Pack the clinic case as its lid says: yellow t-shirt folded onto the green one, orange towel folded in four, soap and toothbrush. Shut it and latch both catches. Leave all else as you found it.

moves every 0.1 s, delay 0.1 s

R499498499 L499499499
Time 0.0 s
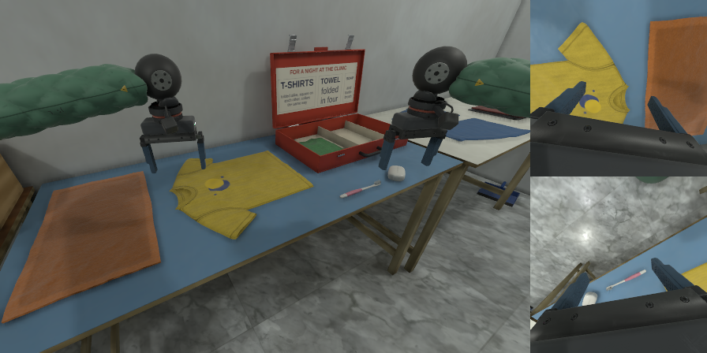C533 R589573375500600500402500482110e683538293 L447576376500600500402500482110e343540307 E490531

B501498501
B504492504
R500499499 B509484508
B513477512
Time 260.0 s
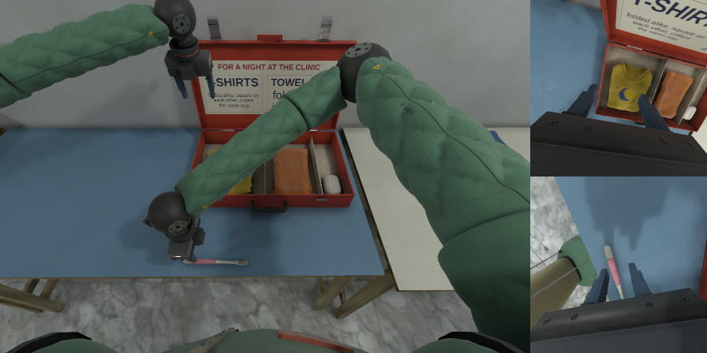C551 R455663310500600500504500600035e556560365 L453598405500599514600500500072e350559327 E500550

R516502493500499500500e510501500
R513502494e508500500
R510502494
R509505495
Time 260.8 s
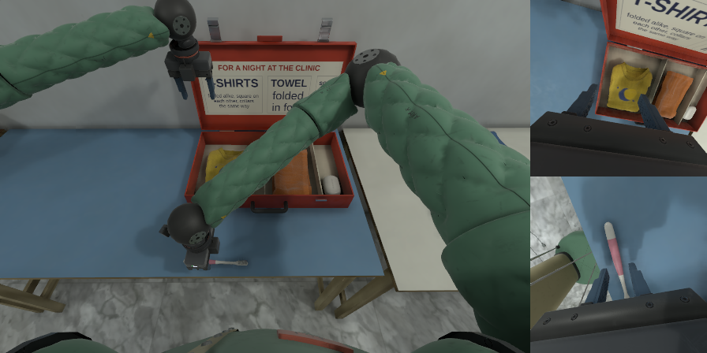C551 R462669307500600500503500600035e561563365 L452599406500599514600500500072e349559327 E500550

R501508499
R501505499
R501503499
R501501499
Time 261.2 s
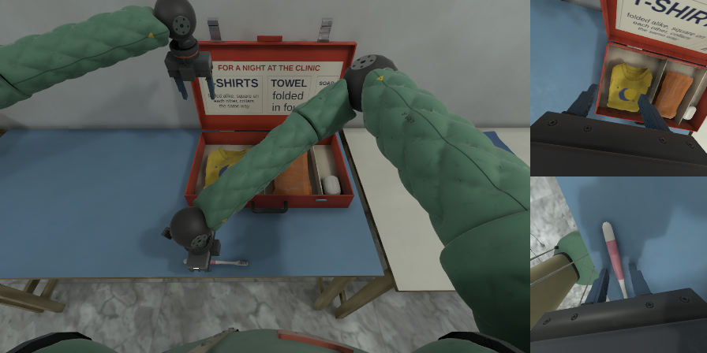C551 R462672307500600500503500600035e560566365 L452599405500599514600500500072e349559327 E500550

hold
hold
R501499499500500501496
hold
hold
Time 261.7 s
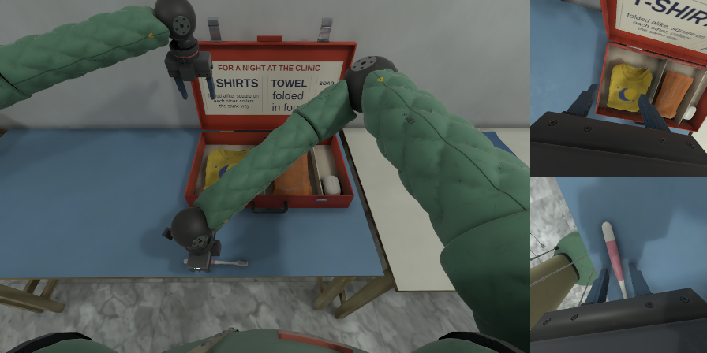C551 R462672307499600500503500600031e561566365 L452599406500599514600500500072e349559327 E500550

R501498499501500500496
hold
R500499499500500500496
hold
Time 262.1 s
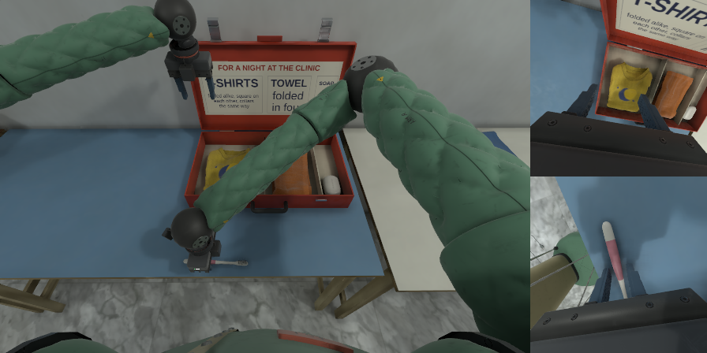C551 R462672307499600500503500600023e561566365 L452599406500599514600500500072e349559327 E500550

R501499499500500500496
hold
R501499499500500500496
hold
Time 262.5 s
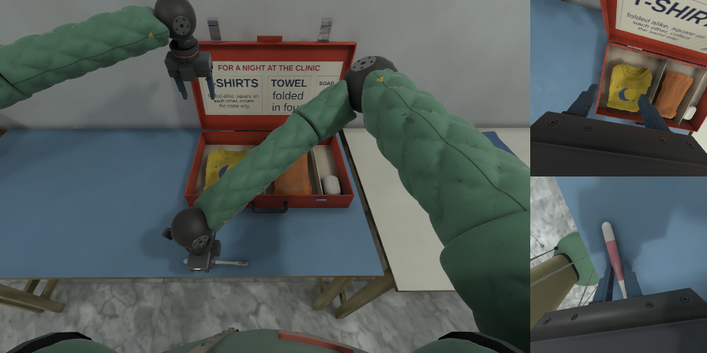C551 R462672307500600500503500600015e561566365 L452599406500599514600500500072e349559327 E500550

R501499499500500500496
hold
R501498499500500500496
hold
hold
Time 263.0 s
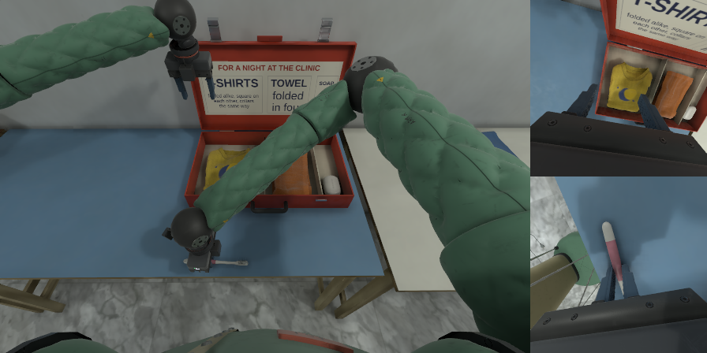C551 R462672307500600500503500600013e561566365 L452599406500599514600500500072e349559327 E500550

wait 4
R501496499
R501493499
R501490499
R501487499
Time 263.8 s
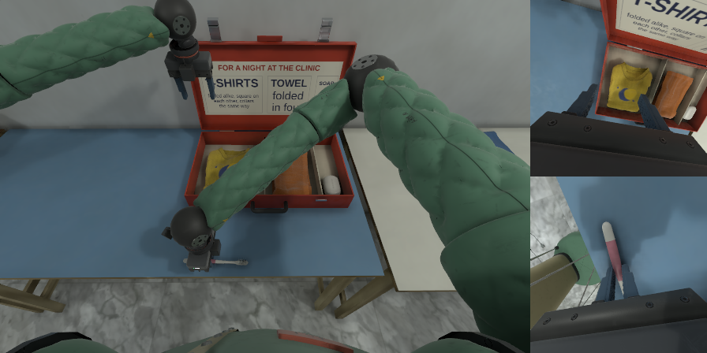C551 R462671307500600500503500600013e561565365 L452599405500599514600500500072e349559327 E500550

R501483500500501500500e503488501
R502480500
R503477501500502500500
R504477501
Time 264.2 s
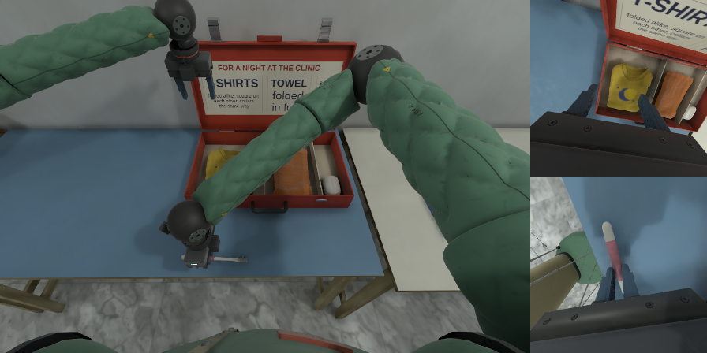C551 R463663307500600500504500600013e563559365 L452599405500599514600500500072e349559327 E500550

R504476503500503500500
R506476505501504500500
R511478508500505499500
R516478513500507500500e526483499 Le502503502
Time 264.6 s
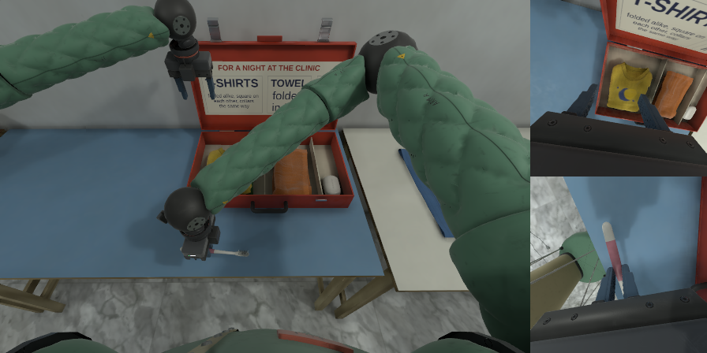C551 R464655309500600500508500600013e566554365 L452599405500599514600500500072e349559327 E500550

R522478519500509500500
R527479522500510500500
R530481525500511500500
R532483528500512500500
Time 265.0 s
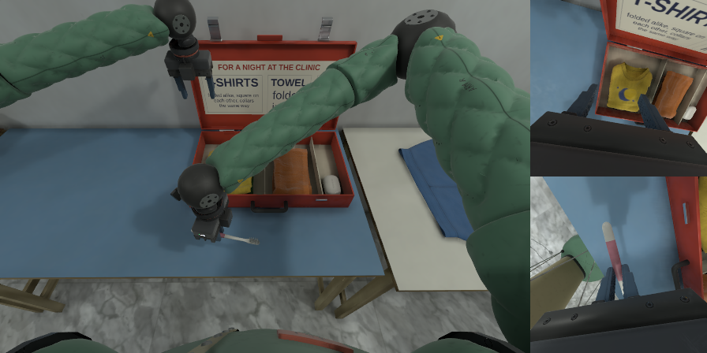C551 R473645317500600500521500598013e580545364 L453598405500599514600500500072e349559327 E500550

R533485529500513500500
R533488529500514500500e545491488
R532492528500513499500e539493488
R531494528501513499500e538495488
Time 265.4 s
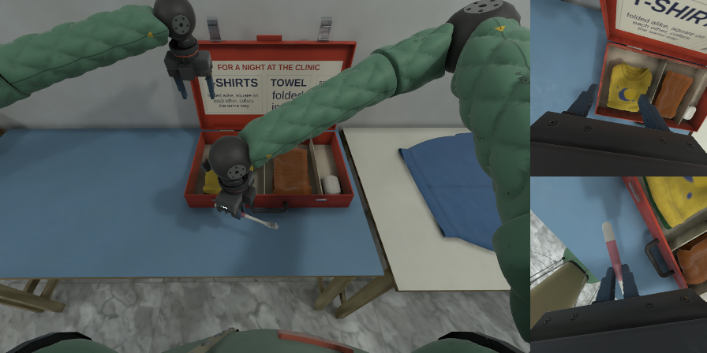C551 R488639331500600500542500591013e605540358 L452599405500599514600500500072e349559327 E500550

R529497526501513500500e535500487 Le504506503
R528498526500513500500e534502487
R528499527500513500500e530503487
R528497528501513500500
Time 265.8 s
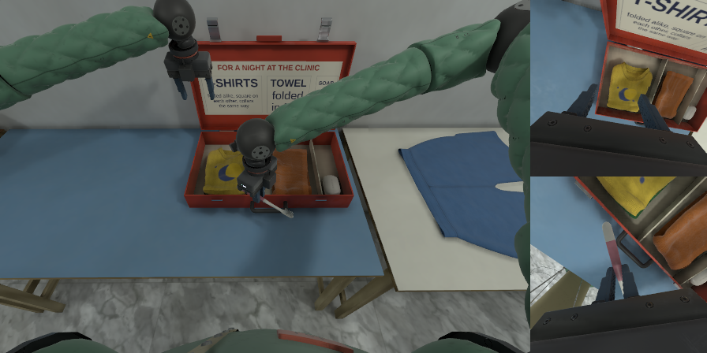C551 R501638344500600500559500581013e620538352 L452598405500599514600500500072e349559327 E500550

R528498527501513500500
R529499528500514500500
R529499529500514500500
R528499529500514500500e521501488
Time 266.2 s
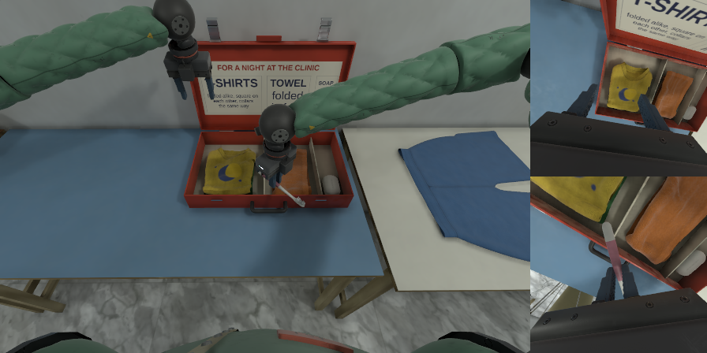C551 R511638355500600500573500569013e629539347 L452599405500599514600500500072e348560327 E500550

R528498529500514500500
R529498529501515500500
R528499529501515500500
R528499528500514500500
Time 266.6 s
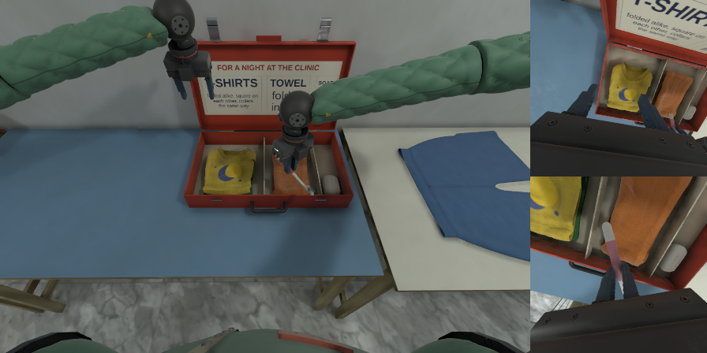C551 R525638370500600500587500549013e641539340 L452599405500599514600500500072e348560327 E500550

R527499527500514499500e511502493
R526499527500514500500e508501494
R525498527501513500500
R524498527501513500500
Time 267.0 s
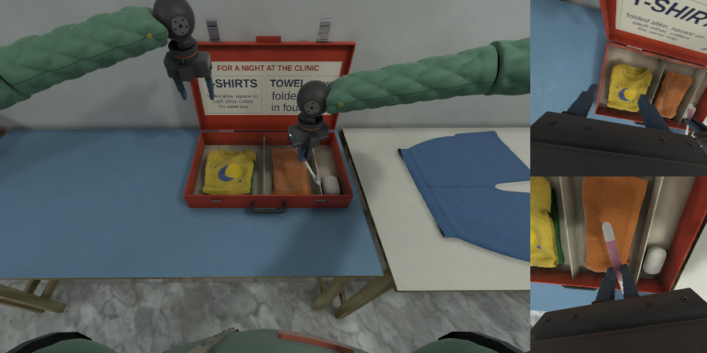C551 R535638381500600500595500532013e645539337 L452599405500599514600500500072e348560327 E500550

R522498525500513500500
R523499524500513500500
R522499523501512500500
R520499522501512500500
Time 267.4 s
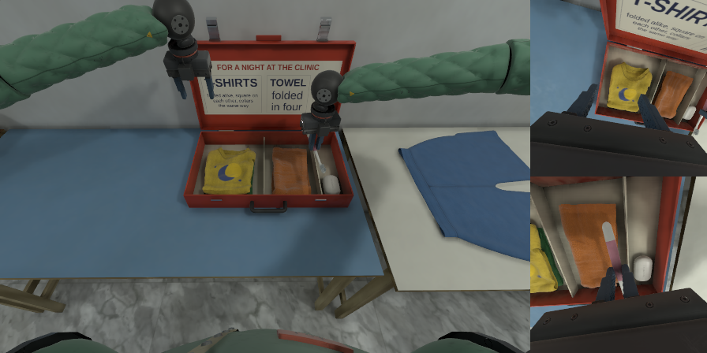C551 R546638394500600500600500510013e650540333 L452598405500599514600500500072e348559327 E500550

R518504520500511499500e496505504
R517509519500510499500e495505505
R514512517500509500500
R512514515501509500500
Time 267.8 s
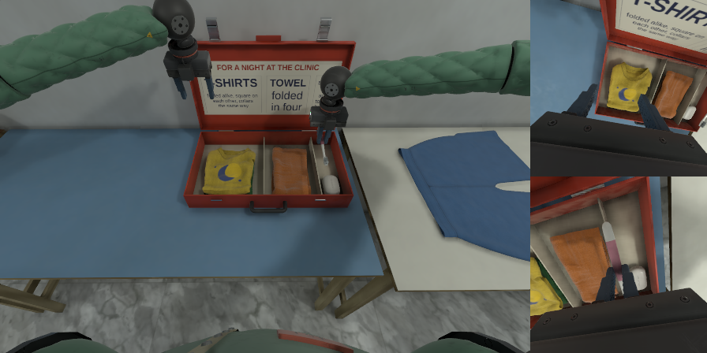C551 R554641403500600500600500493013e650542333 L452598405500599514600500500072e348560327 E500550

R510514511501507500500
R509513509500506500500
R507510508500505500500
R505507506501504500500
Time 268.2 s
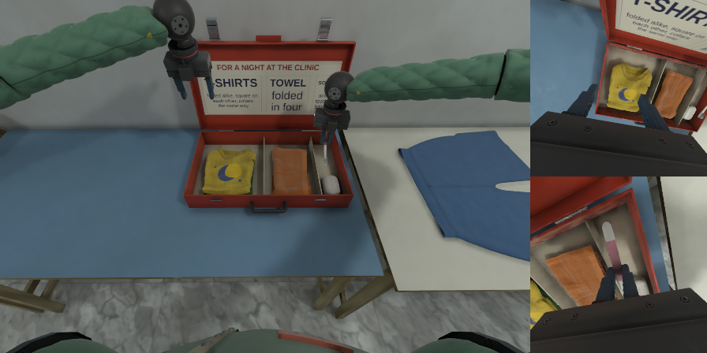C551 R558647408500600500599500483013e650546333 L452598405500599514600500500072e348560326 E500550

R504505504
R503503503500502500500
R501501501
hold
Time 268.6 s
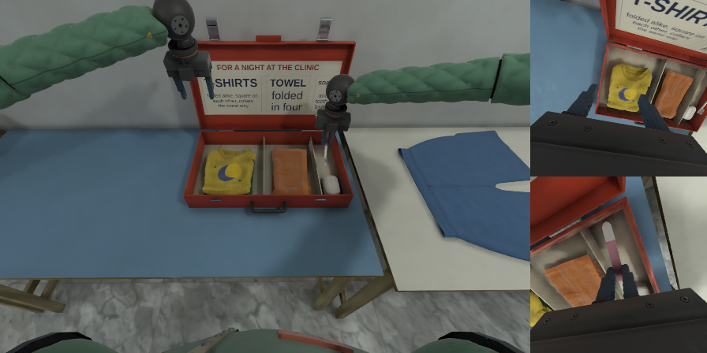C551 R560650410500600500598500479013e650547334 L452598405500599514600500500072e348560326 E500550

hold
hold
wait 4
R499500499
R499502499
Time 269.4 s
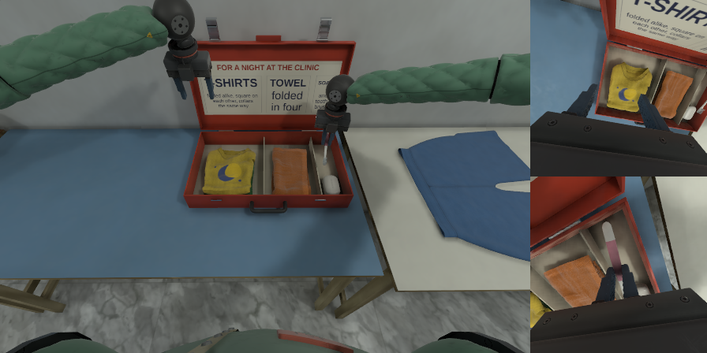C551 R559650410500600500598500479013e649547334 L452598405500599514600500500072e348560326 E500550

R500505499
R500507499
R500509499
R500511499
